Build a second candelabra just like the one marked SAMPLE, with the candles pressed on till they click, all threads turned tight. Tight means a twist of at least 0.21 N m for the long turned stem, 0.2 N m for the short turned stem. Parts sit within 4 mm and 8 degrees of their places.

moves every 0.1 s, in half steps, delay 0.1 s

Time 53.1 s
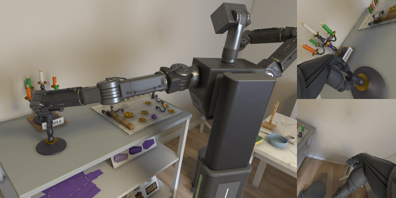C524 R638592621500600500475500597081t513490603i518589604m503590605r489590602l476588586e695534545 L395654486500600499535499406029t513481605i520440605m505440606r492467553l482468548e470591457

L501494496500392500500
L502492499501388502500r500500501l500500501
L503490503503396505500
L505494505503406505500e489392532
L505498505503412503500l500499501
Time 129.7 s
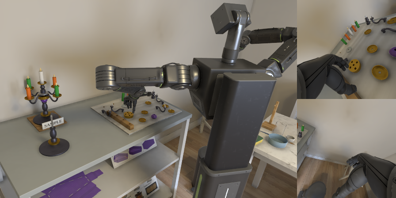C524 R638592621500600500475500597081t513490603i518589604m503590605r489590602l476588586e695534544 L490660557500600500541500409049t512491605i520430605m505430606r492466555l482467549e464583474

L635538568500520500500e506584630
L636536564502520501500e518582631
L627532553500518500500e526574619
L611524540502514499500
L576514525
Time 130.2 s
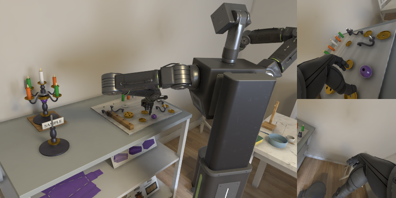C524 R638592621500600500475500597081t513490603i518589604m503590605r489590602l476588586e695534544 L513667569500600500529500404049t512491605i520430605m505430606r492466555l482467549e465600498

L542506511
L518502503500502500500
hold
hold
hold
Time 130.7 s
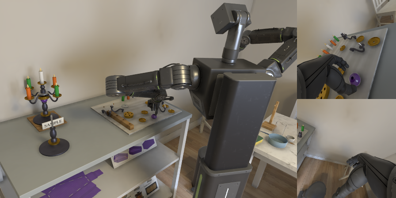C524 R638592621500600500475500597081t513490603i518589604m503590605r489590602l476588586e695534544 L523669573500600500525500403049t512491605i520430605m505430606r492466555l482467549e469605507

hold
hold
L499500498
L497500497
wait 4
L501512498
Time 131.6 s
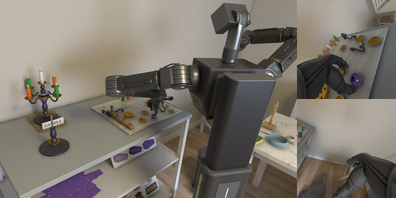C524 R638592621500600500475500597081t513490603i518589604m503590605r489590602l476588586e695534544 L522669572500600500525500403049t512491605i520430605m505430606r492466555l482467549e468605506

L501524496
L501538496
L501542496t500497500i500502500m500503500
L501534498t500495500i500505500m500505500
Lm500505500
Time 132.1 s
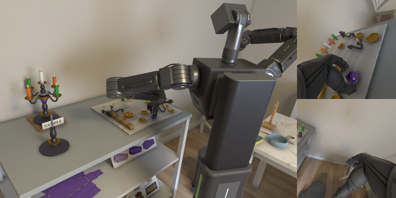C524 R638592621500600500475500597081t513490603i518589604m503590605r489590602l476588586e695534544 L522675572500600500525500403047t513490605i520431605m505431606r492466555l482467549e469607506

L501508498t500496500i500505500m500506500
Lt500496500i500505500m500506500
Lt500496500i500505500m500506500
Lt500496500i500506500m500506500
Lt500501500i500506500m500500499
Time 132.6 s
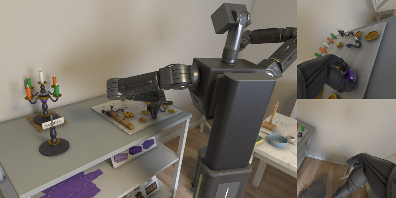C524 R638592621500600500475500597081t513490603i518589604m503590605r489590602l476588586e695534544 L522676572500600500525500403034t513485605i520438606m505439606r492466555l482467549e470609507

Lt500495499i500502499m500503498
Lt501488498i499503499m500505498r500500498l500500499
Lt501487498l500500498
Li499504499r500500497
L501498498i499506499m500506499l501500498
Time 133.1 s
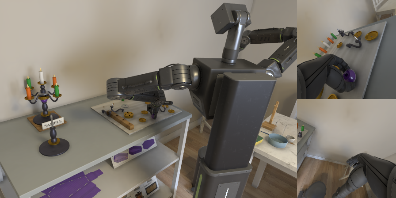C524 R638592621500600500475500597081t513490603i518589604m503590605r489590602l476588586e695534544 L522676572500600500525500403032t513484604i520439605m505440605r492466554l482467548e470609507

L501492498r500500498l501500498
L497482495r500500498
L483462485
L464442472i500505499r500500498l500500498
L436430452500498500500
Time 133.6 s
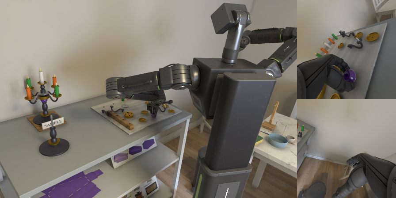C524 R638592621500600500475500597081t513490603i518589604m503590605r489590602l476588586e695534544 L521673571500600500525500403032t513484605i520440605m505441605r492467551l483467546e469607506

L414426435
L396428424t501487498m500506498r500499498l500499499
L390434418500498500500t501485497i499506499m500507498
L386438415t501484496i499507498m500508497
L386442415500496500500r500499499l500499499
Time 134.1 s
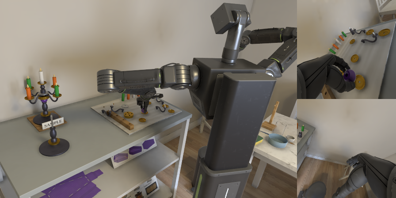C524 R638592621500600500475500597081t513490603i518589604m503590605r489590602l476588586e695534544 L504660559500600500526500404031t513484605i520440605m505441605r492466549l482466544e463591485

L384444415e539402357
L384446415500496500500i499507499
L382448414
L383452412500496500500t501484497r499499499
L381454412
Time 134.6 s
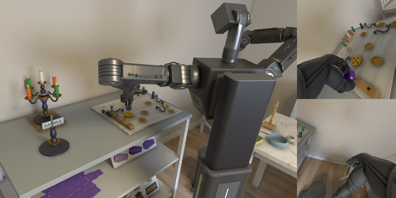C524 R638592621500600500475500597081t513490603i518589604m503590605r489590602l476588586e695534544 L483650544500600500528500404030t513483604i520440605m505441605r492465548l482465543e470572457

L384454415500496500500
L400460427
L420468443e532402521
L439474457e521418537
L442478462501498504500e518456511
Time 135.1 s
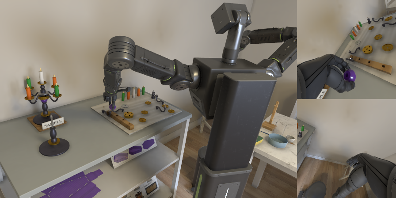C524 R638592621500600500475500597081t513490603i518589604m503590605r489590602l476588586e695534545 L462643529501600500530500405030t513483604i521440605m505441605r491464547l482465543e480551451

L435476456501496504500
L417474440
L402470426500498500500
L392468415501498498500
L387470413
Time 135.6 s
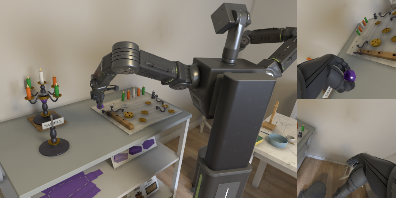C524 R638592621500600500475500597081t513490603i518589604m503590605r489590602l476588586e695534544 L445638518499600500532500405030t513483604i521440605m505441605r491464547l482465543e485553443

L383470412
L381474412500498500500
L379476411
L379480409
L378484409499498502500
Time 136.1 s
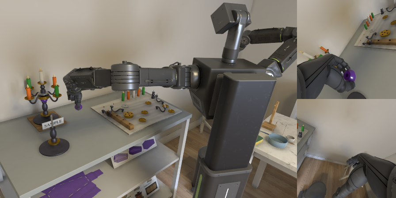C524 R638592621500600500475500597081t513490603i518589604m503590605r489590602l476588586e695534545 L422632501500600501533501406030t513483604i521440605m505441605r491464547l482465543e486568436

L383490412498498501500
L393498419
L414502435498498501500
L445502458
hold
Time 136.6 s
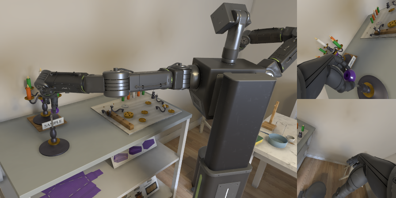C524 R638592621500600500475500597081t513490603i518589604m503590605r489590602l476588586e695534545 L402631487501600501534501406030t513483604i521440605m505441605r491464547l482465543e478577444

hold
hold
hold
hold
hold
hold
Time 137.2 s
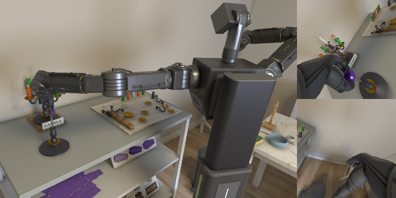C524 R638592621500600500475500597081t513490603i518589604m503590605r489590602l476588586e695534545 L398632484500600500534500406030t513483604i521440605m505441605r491464547l482465543e476578447

L504496499
hold
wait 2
L502500501496500499500
L502500501495500497500
L502500501491500495500
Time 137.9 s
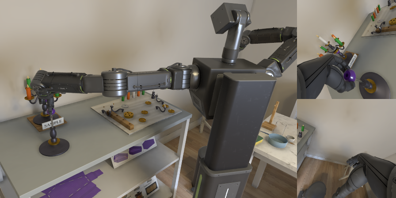C524 R638592621500600500475500597081t513490603i518589604m503590605r489590602l476588586e695534545 L399632484500600500535500406030t513483604i521440605m505441605r491464547l482465543e476578447

L502500501489500493500
L502502501489500493500
L501502502489498493500
L501502502489500495500
L502502501489500495500
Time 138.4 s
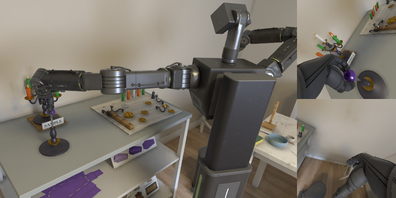C524 R638592621500600500475500597081t513490603i518589604m503590605r489590602l476588586e695534545 L399632484504600493534492406030t513483604i521440605m505441605r491464547l482465543e474577450

L502508501
L502516499
L502530499
L502544499
L502560499
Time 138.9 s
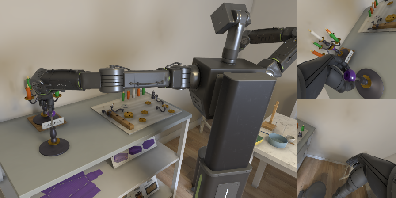C524 R638592621500600500475500597081t513490603i518589604m503590605r489590602l476588586e695534545 L399635484507599488534487407030t513483604i521440605m505441605r491464547l482465543e472577452

L504568499
L502568499
L502560499
L502540499
hold
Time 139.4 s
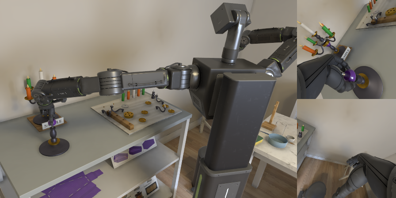C524 R638592621500600500475500597081t513490603i518589604m503590605r489590602l476588586e695534545 L399648485507599489534487407030t513483604i521440605m505441605r491464547l482465543e471581455

hold
hold
hold
Lt500489498i498506499m500505499
L502500499t500496500i499502500m500502500
L502498499t500501500i500499500m500499500
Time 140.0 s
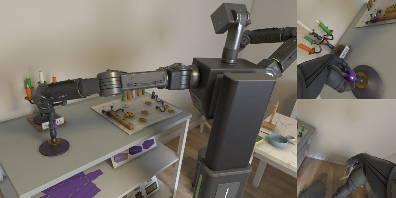C524 R638592621500600500475500597081t513490603i518589604m503590605r489590602l476588586e695534545 L399650484507599488534487407030t513483604i520440605m505441605r491464547l482465543e471582455

L502494499t500501500i501499500
L502476499t500501500i500498500m500498500
L506460502t500499500i500500499m500500499
L516450510t500503500i500497500m500497500
L531452525500502500500t500508500i500491500m500491500r500500501l500500502
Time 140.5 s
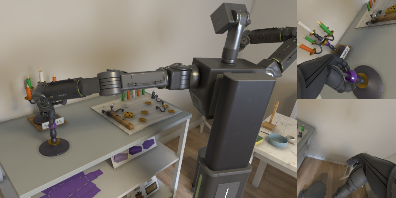C524 R638592621500600500475500597081t513490603i518589604m503590605r489590602l476588586e695534545 L399648485507599488534487407034t513485605i520438605m505439605r491464547l482465543e471581455

L554466552502506501500t500513500i500486500m500485500r500502505l500501503e522462465
L575482576502508501500t500516500i499483500m500482500r500501504l500502505e524464463
L591498593504510501500e523466467
L599508601506510502500r500500502l500500503e519472474
L602516604506510502500l501500501
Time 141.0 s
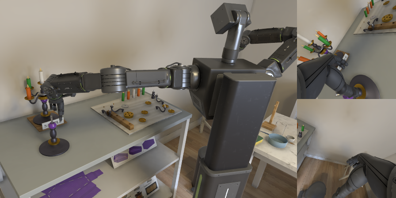C524 R638592621500600500475500597081t513490603i518589604m503590605r489590602l476588586e695534545 L408643495506599488531487406069t513502605i520420606m505420605r491465551l482467547e475575448

L604522605506510502500r500500502l501500501
L604526605506512502500r500500502l501500501
L603528602506512502500l500500501
L603530602506514502500l500500501
L601532602506514500500r500500501
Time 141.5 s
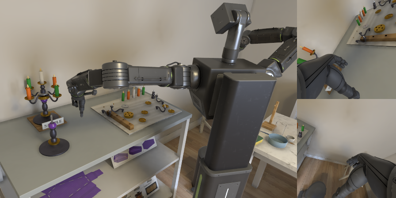C524 R638592621500600500475500597081t513490603i518589604m503590605r489590602l476588586e695534545 L426646513503599491525490404073t513504605i520418606m505418605r491466554l482467549e476571447

L601534602506514500500
L601536602508512500500
L601536602508512502500r500501501
L601538602508512502500
L601540600506512502500
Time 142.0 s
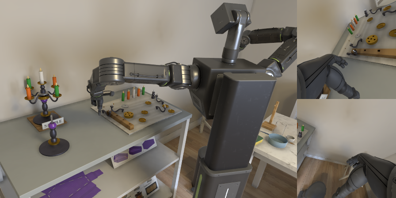C524 R638592621500600500475500597081t513490603i518589604m503590605r489590602l476588586e695534545 L446654535502600494516494402073t513504605i520418606m505418605r491466555l482467550e471570456

L601540600506512500500
L599542599506512500500
L598542599506512500500
L596546598506510502500
L594546596506510502500
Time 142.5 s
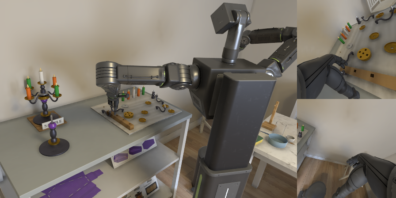C524 R638592621500600500475500597081t513490603i518589604m503590605r489590602l476588586e695534544 L464661553501600497509497400073t513504605i520418606m505418605r491467556l482467550e465579469

L586544588506508502500
L573538574504508501500
L549526548
L526514526502502501500
L512504509
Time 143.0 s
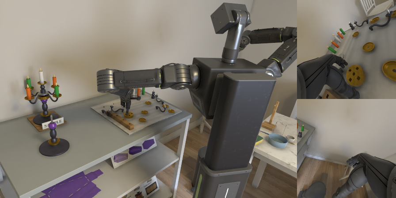C524 R638592621500600500475500597081t513490603i518589604m503590605r489590602l476588586e695534544 L481671572500600500502500400073t513504605i520418606m505418605r491467556l482467550e464591484

hold
hold
hold
L501512498
L499524498
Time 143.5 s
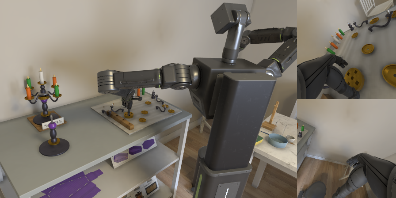C524 R638592621500600500475500597081t513490603i518589604m503590605r489590602l476588586e695534544 L483671573500600500502500400073t513504605i520418606m505418605r491467556l482467550e464593486

L499532498
L499530498t500498500i500502500m501503500
L499522498t500496500i500504500m501505500
L501514498t500496500i500504500m500505500
Lt500496500i500504500m500505500
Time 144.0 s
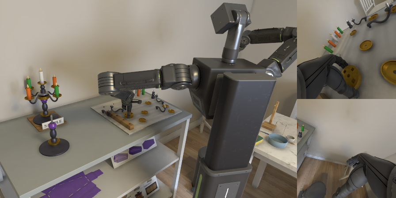C524 R638592621500600500475500597081t513490603i518589604m503590605r489590602l476588586e695534544 L482677573500600500502500400067t513501605i520421606m506422605r491467556l482467550e464595487

Lt500496500i500504500m500505500
Lt500496500i500504500m500505500
Lt500496500i500504500m500505500
Lt500501500i500504500m500499500
Lt500498500i500501500m500501500
Lt500488500i500504500m500505499r500499498l500500499
Lt501479499i500507500m500510499r500500497l501500498
Lt501477499i499509500m500511499
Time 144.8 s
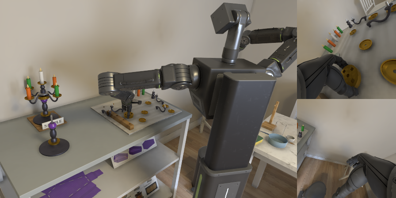C524 R638592621500600500475500597081t513490603i518589604m503590605r489590602l476588586e695534544 L482677573500600500502500400058t513497605i520427605m505427605r491466555l482467550e464595487

Lt501478498i499511499m500512498r500500498l501500498
L502490499r500500498l501500498
L499480496500498500500r500500498
L488458484500492500500r500500498l500500498
L473436468500486500500
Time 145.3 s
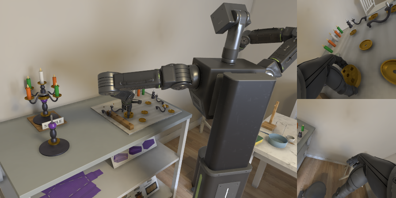C524 R638592621500600500475500597081t513490603i518589604m503590605r489590602l476588586e695534544 L482676573500600500502500400056t513495605i520427605m505428605r492467552l483467546e464595487

L453420446500476500500r500500498l500500498
L435414426500470500500
L422418413500464500500r500499498l500499498
L415422407500462500500e520426404
L412428404500458500500e528430410
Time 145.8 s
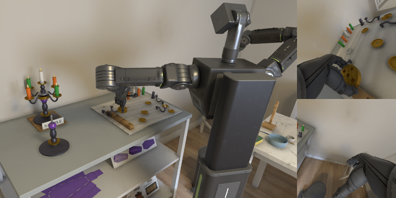C524 R638592621500600500475500597081t513490603i518589604m503590605r489590602l476588586e695534544 L473663563500600500517500401056t513495605i520427605m506428605r492466549l482467544e464583475

L411432401500456500500e534436412
L409436399500454500500t501478498r500499499l500499499
L410438397500454500500
L408442396500452500500
L408444396500452500500
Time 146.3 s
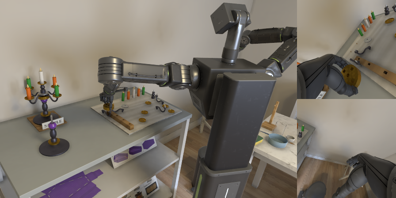C524 R638592621500600500475500597081t513490603i518589604m503590605r489590602l476588586e695534544 L453650542500600501548500412056t513495605i520427605m506428605r492465548l482465543e471570457

L406446396499452502500
L406448396499452502500
L406450396498452501500
L405454393498452499500e533470470
L405456393500454500500
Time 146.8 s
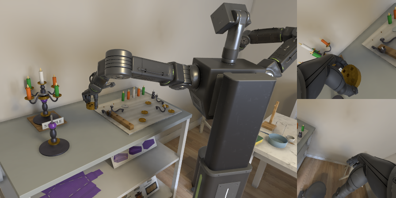C524 R638592621500600500475500597081t513490603i518589604m503590605r489590602l476588586e695534544 L436641524500600500571500430056t513495605i520427605m506428605r492465547l482465542e479560447

L405460393500454500500
L403462391499456502500
L403468391499456502500
L401472390499460502500
L403480393499462502500
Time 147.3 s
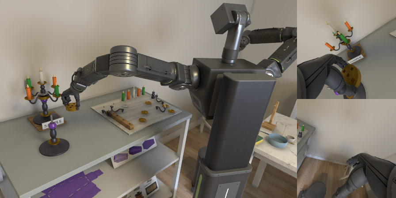C524 R638592621500600500475500597081t513490603i518589604m503590605r489590602l476588586e695534544 L415634502501600500590500457056t513495605i520427605m506428605r492465547l482465542e483556444

L413488402499468502500
L425496416499474502500
L452498441499482502500
hold
L493498488
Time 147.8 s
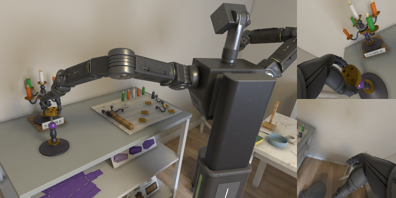C524 R638592621500600500475500597081t513490603i518589604m503590605r489590602l476588586e695534544 L399633485500600501597500475056t513495605i520427605m506428605r492465547l482465542e482559444

hold
hold
L502496499
hold
L502500499498500499500
L502504499496500499500
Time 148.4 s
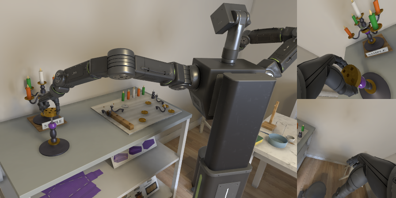C524 R638592621500600500475500597081t513490603i518589604m503590605r489590602l476588586e695534544 L399633484500600500597500476056t513495605i520427605m506428605r492465547l482465542e481559444

L504510499
L504516499
L505528497
L503540497
L502548499
